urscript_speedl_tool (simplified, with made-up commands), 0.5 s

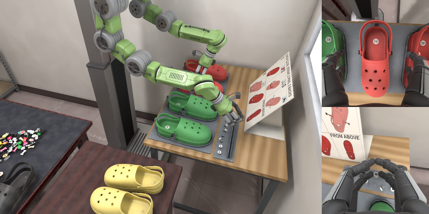R 328 756 771, 68 74 -5, -14 6 -99, 0, tips 18 -7 146, 18 6 146, -18 15 147, -18 -12 146. L 196 780 1171, -32 94 11, 32 0 95, 126, tips 19 84 140, 18 -84 140, -18 -84 140, -18 84 141. Base. Camera 898, -2 66 75, 100 3 0

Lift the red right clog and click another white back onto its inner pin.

right: speedl(in_tool([0.000, 0.000, 0.000, 0.00, 0.00, 0.00]), a=5)
right: rq_move(255)
right: set_thumb([0.000, 0.000, 0.000])
right: set_index([0.000, 0.000, 0.000])
right: set_middle([0.000, 0.000, 0.000])
right: set_ring([0.000, 0.000, 0.000])
left: speedl(in_tool([-0.007, -0.001, 0.020, 0.00, 0.00, 0.00]), a=5)
left: rq_move(0)
left: set_thumb([0.000, 0.000, 0.000])
left: set_index([0.000, 0.000, 0.000])
left: set_middle([0.000, 0.000, 0.000])
left: set_ring([0.000, 0.000, 0.000])
set_base([0.000, 0.000, 0.000])
